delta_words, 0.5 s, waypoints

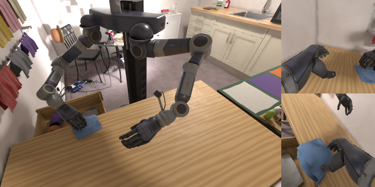R -368 624 447, 14 99 -8, 85 -16 -50, 68, tips 15 5 124, 21 88 125, 4 89 125, -12 89 121, -27 89 109. L -66 498 300, -77 62 12, 43 37 82, 69, tips 15 -5 125, 21 -89 125, 4 -89 126, -13 -90 122, -27 -88 110. Base. Camera 1449, -2 67 74, 100 3 0

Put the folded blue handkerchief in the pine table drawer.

R down 10 tipaway 0 close 1t500500500i500499500m500500500r500500500l500501500 L right 0 open 1t500500500i500500500m500500500r500500500l499497499 B500500500
